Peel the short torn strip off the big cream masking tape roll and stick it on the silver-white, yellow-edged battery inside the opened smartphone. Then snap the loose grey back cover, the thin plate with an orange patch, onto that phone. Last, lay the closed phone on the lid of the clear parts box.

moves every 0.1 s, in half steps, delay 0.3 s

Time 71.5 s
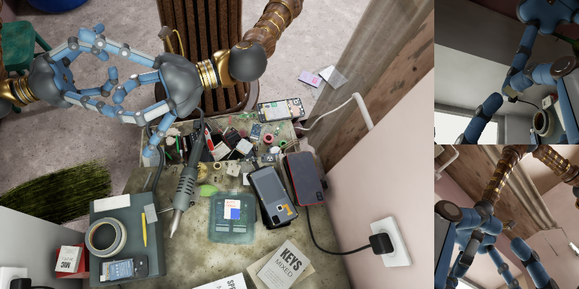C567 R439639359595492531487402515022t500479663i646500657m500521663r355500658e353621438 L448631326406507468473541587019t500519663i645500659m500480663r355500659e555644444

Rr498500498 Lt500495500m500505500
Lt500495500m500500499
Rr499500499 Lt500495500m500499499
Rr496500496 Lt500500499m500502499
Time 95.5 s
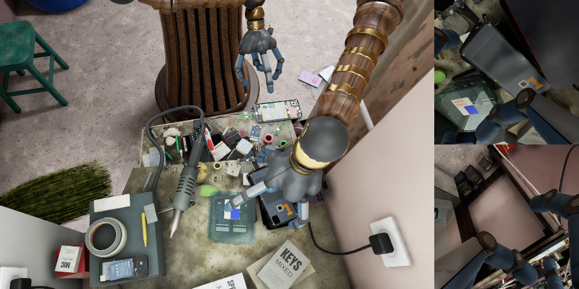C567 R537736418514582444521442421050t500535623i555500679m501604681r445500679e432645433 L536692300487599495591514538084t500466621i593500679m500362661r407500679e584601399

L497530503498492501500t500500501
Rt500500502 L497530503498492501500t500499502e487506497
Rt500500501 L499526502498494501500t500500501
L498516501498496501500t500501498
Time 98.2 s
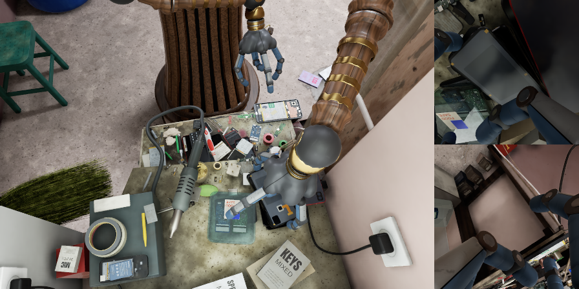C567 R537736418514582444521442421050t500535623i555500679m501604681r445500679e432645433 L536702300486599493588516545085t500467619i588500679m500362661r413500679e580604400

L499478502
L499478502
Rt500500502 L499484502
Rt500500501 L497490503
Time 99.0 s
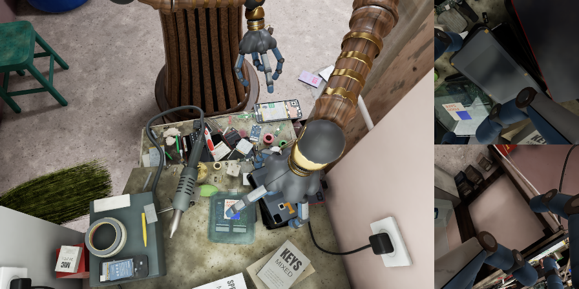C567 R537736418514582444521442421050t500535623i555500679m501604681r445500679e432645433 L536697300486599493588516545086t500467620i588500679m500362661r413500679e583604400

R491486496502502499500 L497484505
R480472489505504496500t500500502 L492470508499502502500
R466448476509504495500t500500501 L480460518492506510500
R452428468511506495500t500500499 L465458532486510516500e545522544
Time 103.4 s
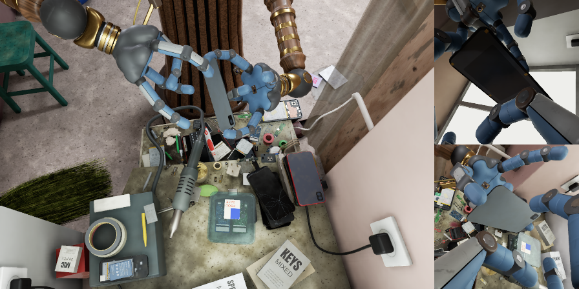C567 R487641349586547481474509404050t500535622i555500679m501604681r445500679e342600423 L500649344423454456442579521085t500467619i588500679m500362661r413500679e541652474

R505500503t500500501
R509502502t500500499
R515504500t500500499
R525510499
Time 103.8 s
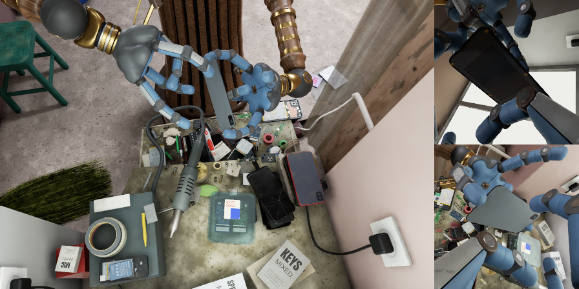C567 R487641349586547481474509404050t500535623i555500679m501604681r445500679e342600423 L501649343423454456442579521086t500467620i588500679m500362661r413500679e541652473

R532514497
R534514497501500502500e524506473
R532512497t500500502e522504473
R522510498t500500501
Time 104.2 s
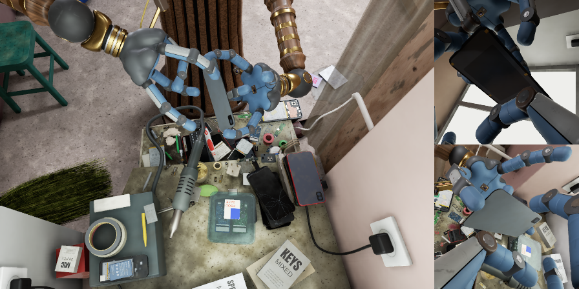C567 R491643348586547481474509404050t500535622i555500679m501604681r445500679e344602421 L500649344423454456442579521085t500467619i588500679m500362661r413500679e541652473

R515506500t500500499
hold
hold
Ri495500500r505500500
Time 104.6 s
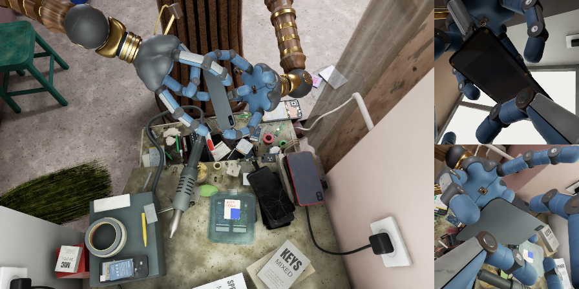C567 R496646347586548482474510404050t500535623i555500679m501604681r445500679e349603416 L501649343423454456442579521086t500467620i588500679m500362661r413500679e541652473

Rt500500501i494500501r505500501
Rt500500502i494500501r505500501
Rt500500501i493500500r506500501
Rt500500499i492500499r507500500
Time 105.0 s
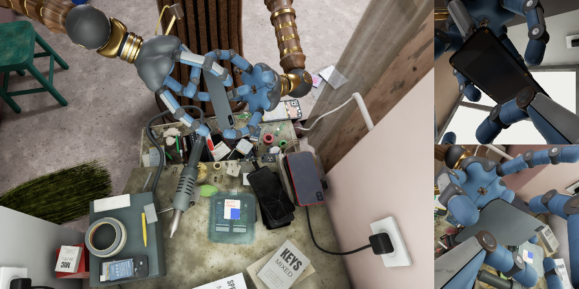C567 R497647347586547481474509404050t500535622i553500679m501604681r447500679e349604416 L500649344423454456442579521085t500467619i588500679m500362661r413500679e541652473

Ri492500499r507500499
Ri492500499r508500499
Ri491499498r509500498
Rt500500501i490499497
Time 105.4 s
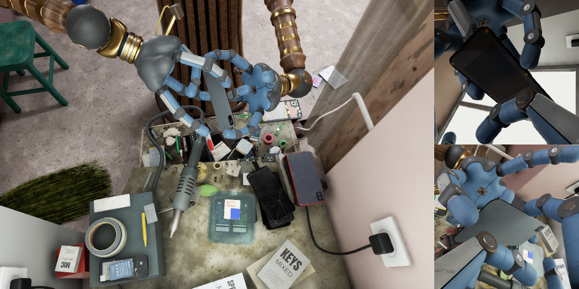C567 R497647347586547481474509404050t500535622i546500680m501604681r453500680e349604416 L501649344423454456442579521086t500467619i588500679m500362661r413500679e541652473

Rt500500502i489499497r510501497
Rt500500501r511501497
Rt500499499
Lt500500497i505500500r494500500
Lr493500499
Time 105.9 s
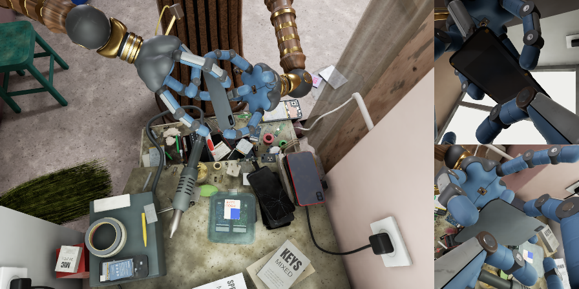C567 R497647347586547481474509404050t500535623i545500680m501604681r454500680e349604416 L501649344423454456442579521086t500467620i588500679m500362661r413500679e541652473

Lt500500499i506500499r491500499
Lt500500501i506500500
Lt500500502r497500500
Lt500499502i503500500r498500500
Lt500499503i503500500r498500500
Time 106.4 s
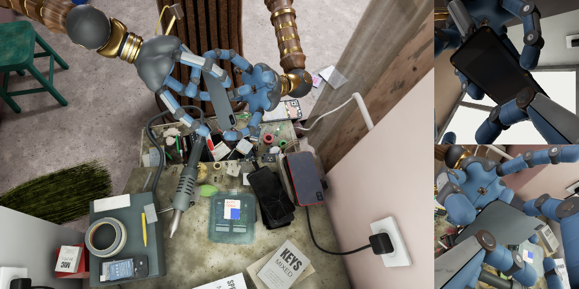C567 R497647347586547481474509404051t500534622i545499680m501604681r454501680e349604416 L501649344423454456442579521085t500467617i592500679m500362661r407500679e541652473

Lt500499503i503500500r498500500
Lr498500500
Lt500500502
Lt500500503
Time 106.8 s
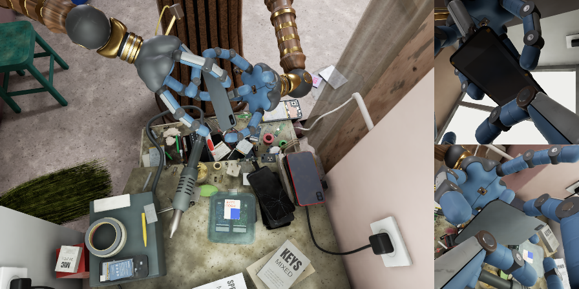C567 R497647347586547481474509404051t500534622i545499680m501604681r454501680e349604416 L501649343423454456442579521084t500466620i598500679m500362661r402500679e541652473

hold
Lt500499503
L504498507t500499503
L514504513t500500503
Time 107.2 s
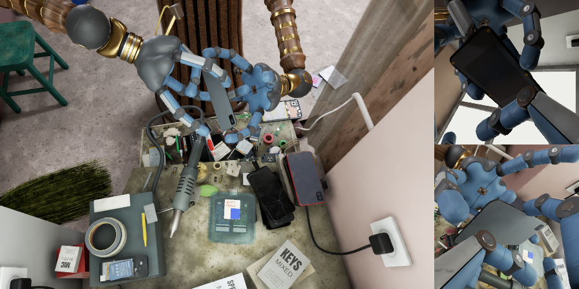C567 R497647347586547481474509404051t500534622i545499680m501604681r454501680e349604416 L501649343423454456442579521084t500465624i600500679m500362661r401500679e541652473

L531512521t500501504e490500503
L551514527503498497500t500501504e471498506
R505500505498498501500 L569508531507494494500
R511510509492492502500 L577480523515488486500t500500502
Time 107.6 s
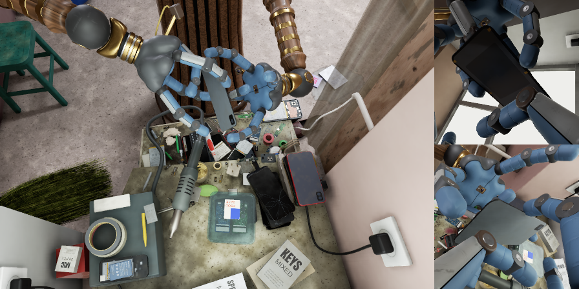C567 R497647347586547481474509404051t500534622i545499680m501604681r454501680e349604416 L503650345423454456442579521084t500465628i600500679m500362661r401500679e539652474

R521522515485484504500 L579452509523482479500
R531534523477476508500 L579434499529476476500
R541546528470468510500 L577424493530474473500
R547550529466464511500 L578420491530472473500e486498504
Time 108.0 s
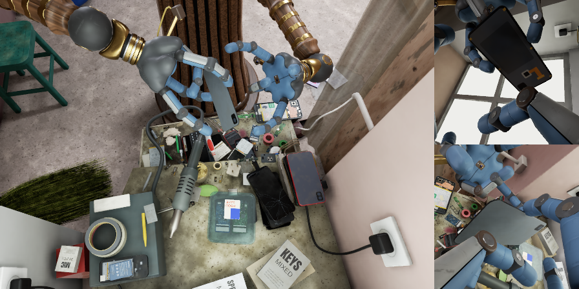C567 R498648348586548483478505402051t500534622i545499680m501604681r454501680e350604416 L517650349423465447447581524084t500466632i600500679m500362661r401500679e527651476

R548552530466464511500 L580418490530472473500e507502496
R546552531466462511500 L579418493530472475500
R546552531466462511500e546498456 L575420492530472475500
R546550531466464511500e546496456 L568426492529474476500
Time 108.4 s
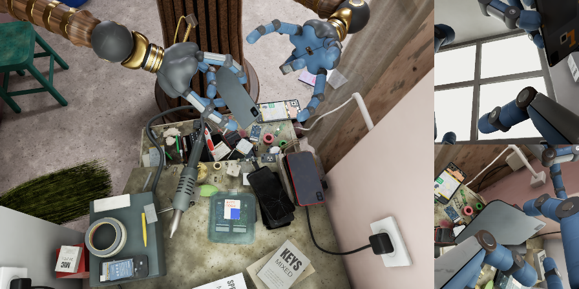C567 R507659353586551493503481402051t500534622i545499680m501604681r454501680e356605409 L535634346432496427458584534084t500466632i600500679m500362661r401500679e518649479

R543548530468466511500e547496458 L564430493525476477500
R543548530468466511500 L550446495520480482500
R543550530466464511500 L532464497513486488500
R544550532464464512500 L516480500
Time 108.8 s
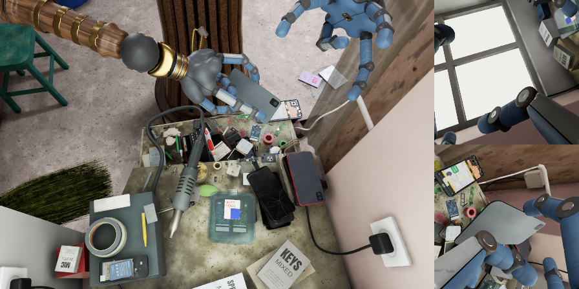C567 R517671360582558503533459415051t500534622i545499680m501604681r454501680e366605400 L551619343449526418467582547084t500466632i600500679m500362661r401500679e532651477

R544550532464464512500 L504492501499498498500
R544550533466464511500e569490458
R544552533466464511500e572488460
R544552532466464511500
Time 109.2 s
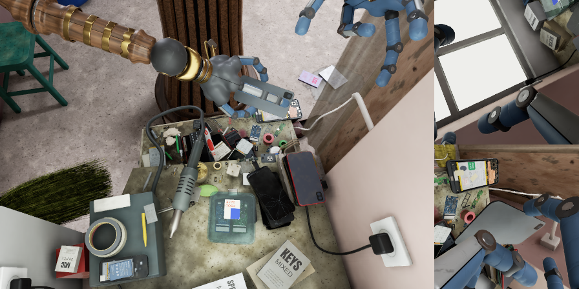C567 R527683367575566509557443441051t500534622i545499680m501604681r454501680e378604392 L558612342459537417469580551084t500466632i600500679m500362661r401500679e552651474

R544550533466464511500
R544550532466466511500 L499498504
R539552529467468509500
R529554523475476507500
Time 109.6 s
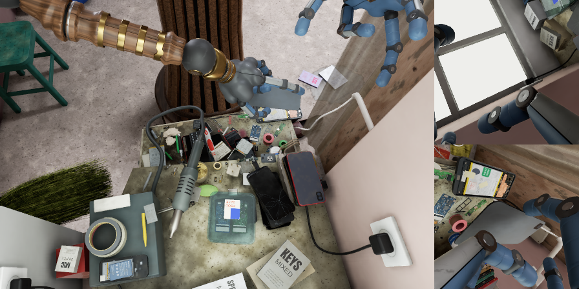C567 R536695373566574511574438476051t500534622i545499680m501604681r454501680e393603383 L558612342459537417469580551084t500466632i600500679m500362661r401500679e551651474

R517558516485486504500e551512498
R506558509492492502500e538514504
R501556502e528520511
R496544501e520516511
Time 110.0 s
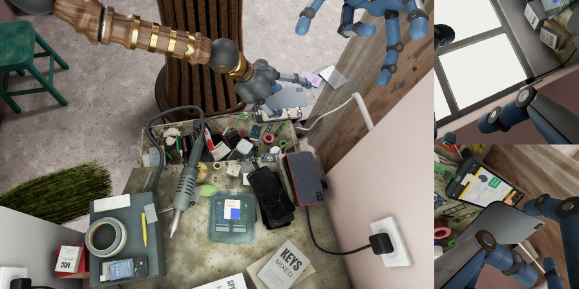C567 R544708379559580508580441506051t500534622i545499680m501604681r454501680e408604380 L558612342459537416469580551084t500466632i600500679m500362661r401500679e551651474

R497528503e512510507
R497512503
R497504503
hold
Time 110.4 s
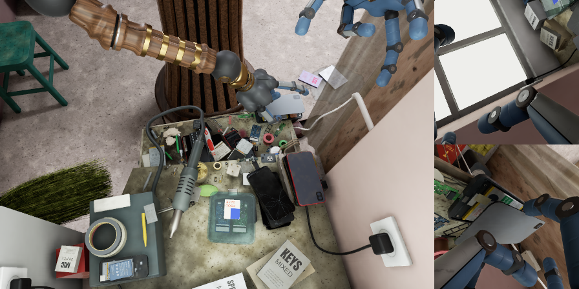C567 R545719379558581508580441509051t500534622i545499680m501604681r454501680e415607382 L558612342459537417469581551084t500466632i600500679m500362661r401500679e551651474

hold
hold
hold
hold
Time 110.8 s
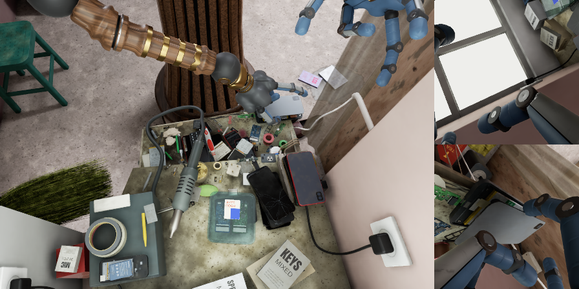C567 R545720379558581508580441509051t500534622i545499680m501604681r454501680e415608383 L558612342459537417469581551084t500466632i600500679m500362661r401500679e551652474

R496496501 L494500500
hold
hold
hold
R499504502498500501500
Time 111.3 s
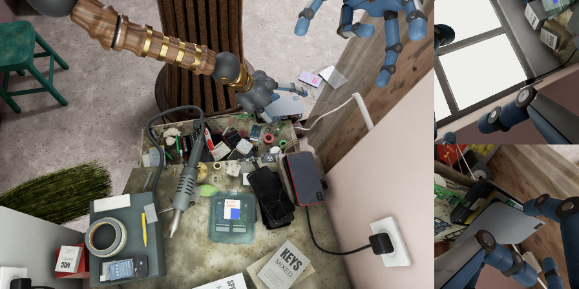C567 R545720379558581508580441509051t500534622i545499680m501604681r454501680e415608382 L558613342459537417469581551084t500466632i600500679m500362661r401500679e551652474

R501512502
R501518504498500501500
R501520504498502499500
R501518504498502499500
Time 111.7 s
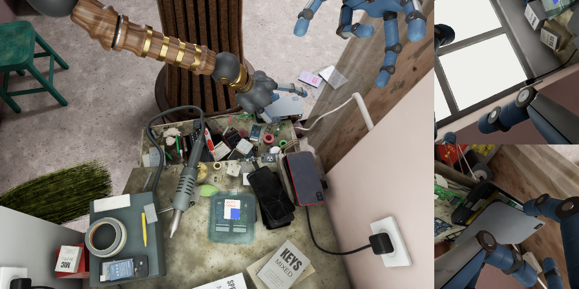C567 R545721379558581507581442510051t500534622i545499680m501604681r454501680e415609383 L557612342459537417469581551084t500466632i600500679m500362661r401500679e551652474

R499514502
R499506502
R499504502
hold
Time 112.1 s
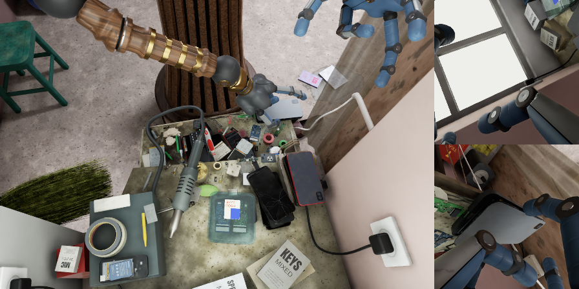C567 R545725379558581506580441510051t500534622i545499680m501604681r454501680e417611385 L558612342459537417469581551084t500466632i600500679m500362661r401500679e551652474

hold
Ri498502498r500498499
Ri500502498
Rt500501502i501503498
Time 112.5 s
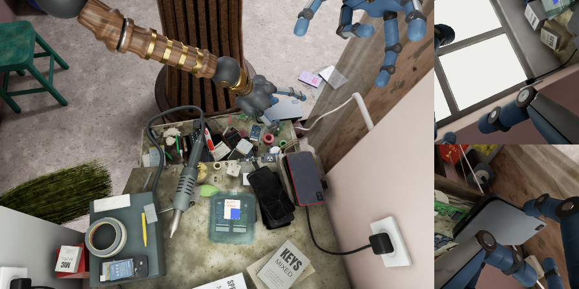C567 R545726379558581505580441510051t500534622i545499680m501604681r455502680e417612385 L557612342459537417469581551084t500466632i600500679m500362661r401500679e551652474

Rt500501500i499502498
Rt500500499i496500498
Ri494498499
Ri494496500r501499499
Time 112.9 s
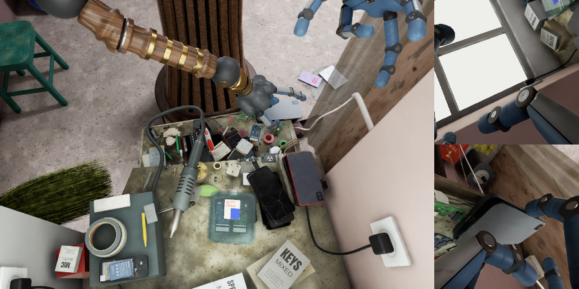C567 R545726379558581505580441510050t500534623i547502679m501604681r454501679e417612385 L558613342459537417469581551084t500466632i600500679m500362661r401500679e551652474

Ri495495501
Rt500500501
Rt500500502i495498501r501499499
Rt500500501i495501500
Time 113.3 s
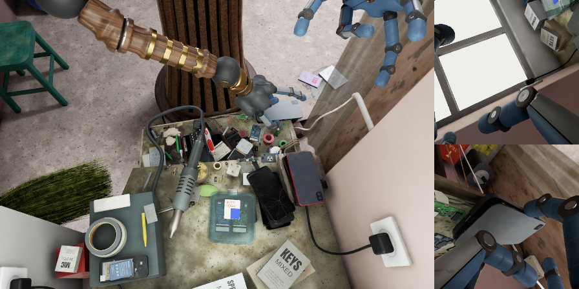C567 R545726379558581505580441510050t500534622i545499679m501604681r453501679e417612385 L558612342459537417469581551084t500466632i600500679m500362661r401500679e551652474

Rt500500499i495504498r501499499
Ri505502499r494500500
R499498502i505499499r493500500
Ri507496500r493500500
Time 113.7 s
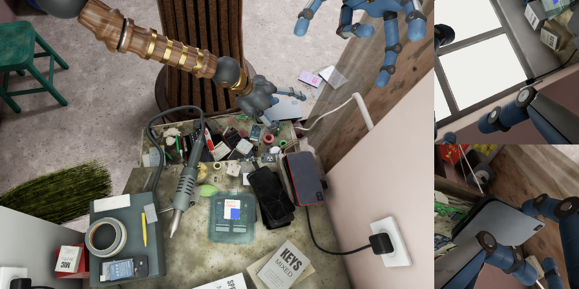C567 R545726379558581506580441510050t500534623i544498680m501604681r452501679e417612385 L558612342459537417469581551084t500466632i600500679m500362661r401500679e551652474

Ri507497501r495500500
Rt500500502i504499501r500500501
Rt500500501i503502500r502500500
Rt500500499
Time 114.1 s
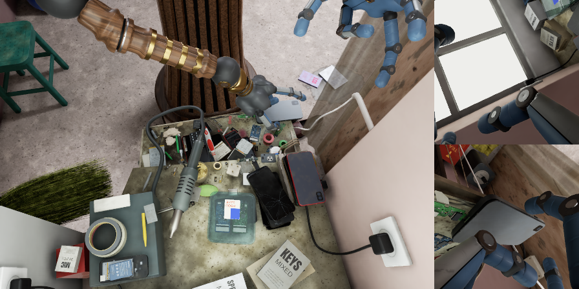C567 R545726379558581506580441510050t500534622i550497679m501604681r445501678e417612385 L558613342459537417469581551084t500466632i600500679m500362661r401500679e551652474

Rr502499500
Ri501501499r501499500
Rr500499500
Rt500500501
Rt500500502r499499500
Rt500500501
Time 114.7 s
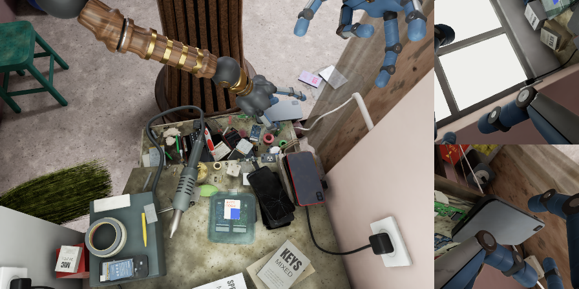C567 R545726379558581505580441510050t500534621i554499679m501604681r446500679e417612385 L558612342459537417469581551084t500466632i600500679m500362661r401500679e551652474

Rt500500499r498498501
R499492502
R499486502
R499480511r500501500
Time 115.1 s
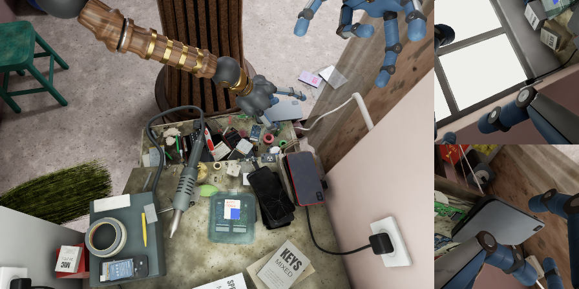C567 R545726379558581506580441510050t500534623i554499679m501604681r446500679e417612385 L558612342459537417469581551084t500466632i600500679m500362661r401500679e551652474

R500478523i500501500
R503484541t500500502r501501499
R504494553t500500501
R504504551t500500499
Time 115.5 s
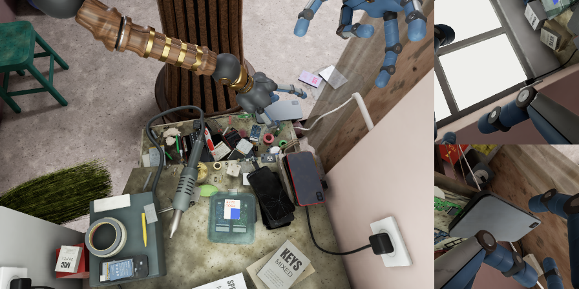C567 R545723380558581505580441510050t500534622i554499679m501604681r444499680e416612385 L558613342459537417469581551084t500466632i600500679m500362661r401500679e551652474

R502508539t500500499
R500514523
R501516510e512500499
R499516504r500499501e514496496
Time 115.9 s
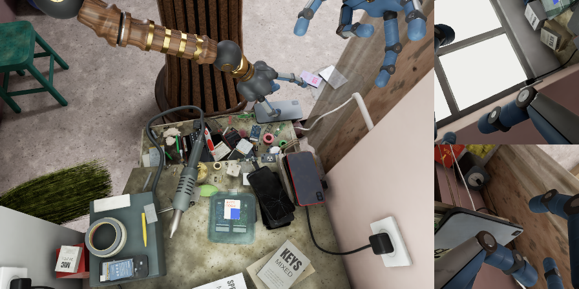C567 R546723390558581506580441510050t500534622i554500679m501604681r445500679e413617390 L558612342459537417469581551084t500466632i600500679m500362661r401500679e551652474

R499518502t500500501r499495502e514500498
R499520504r499491502
R500524506t500500499r498491502
R500524508t500500499r497491502
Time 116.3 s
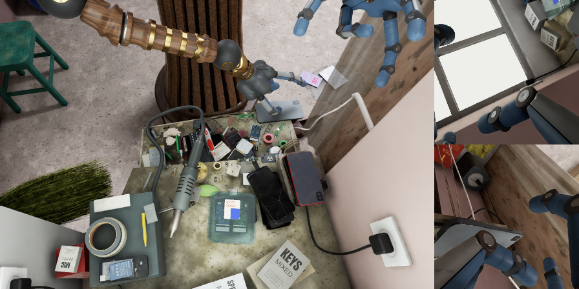C567 R546725392559581504580441510050t500534622i554500679m501604681r447505677e414619392 L557612342459537417469581551084t500466632i600500679m500362661r401500679e550651474

R501522510r497491503
R501520510r497491503
Rr497492503
Rt500500502
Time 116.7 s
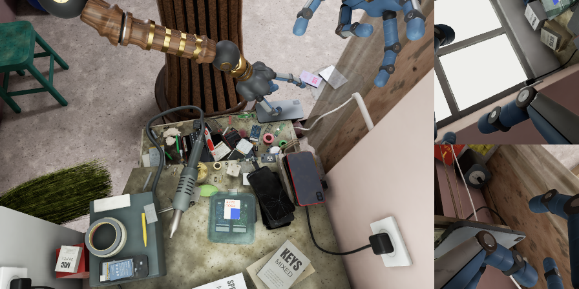C567 R546726391560580502580440511050t500534622i554500679m501604681r450509676e413620394 L557612342459537417469581551084t500466632i600500679m500362661r401500679e550651474

Rt500500501r496492503
Rt500500499r496492503
hold
R501510510
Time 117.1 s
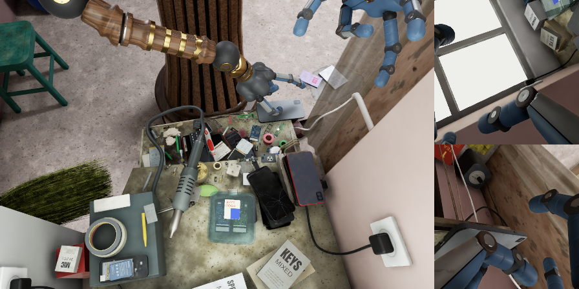C567 R546727391560580502579440511050t500534623i554500679m501604681r450512675e413621394 L557612342459537416469581551084t500466632i600500679m500362661r401500679e551651474

R500506508r497492503
R500500508r498492503
R500494508t500500502r499492503
R500490506t500500501r499492503
R499484504r498491502
